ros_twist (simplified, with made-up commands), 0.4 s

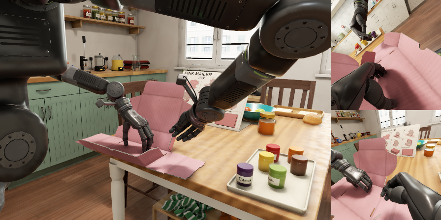R 421 -133 112, -13 70 -70, 98 18 0, 0, tips 15 69 112, 21 44 121, 5 41 120, -13 51 122, -27 53 110. L 438 52 17, 1 -1 -100, -9 100 -1, 76, tips 15 -1 124, 21 -92 125, 4 -91 125, -12 -93 122, -27 -93 108. Base. Camera -186 -553 353, 78 58 -22, 60 -80 1

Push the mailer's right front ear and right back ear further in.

right_twist: {linear: {x: -0.058, y: -0.020, z: -0.029}, angular: {x: -0.03, y: 0.00, z: 0.09}}
right_gripper: {position: 0.001}
right_thumb: {thumb_x: -0.004, thumb_y: -0.026, thumb_z: 0.016}
right_index: {index_x: 0.002, index_y: 0.016, index_z: 0.007}
right_middle: {middle_x: -0.001, middle_y: 0.012, middle_z: 0.004}
right_ring: {ring_x: 0.000, ring_y: 0.007, ring_z: 0.000}
right_little: {little_x: -0.002, little_y: 0.009, little_z: 0.001}
left_twist: {linear: {x: 0.000, y: 0.000, z: 0.000}, angular: {x: 0.00, y: 0.00, z: 0.00}}
left_gripper: {position: 0.061}
left_thumb: {thumb_x: 0.000, thumb_y: 0.000, thumb_z: 0.000}
left_index: {index_x: 0.000, index_y: 0.000, index_z: 0.000}
left_middle: {middle_x: 0.000, middle_y: -0.002, middle_z: 0.000}
left_ring: {ring_x: 0.000, ring_y: 0.000, ring_z: 0.000}
left_little: {little_x: 0.000, little_y: 0.000, little_z: 0.000}
cmd_vel: {linear: {x: 0.000, y: 0.000}, angular: {z: 0.000}}
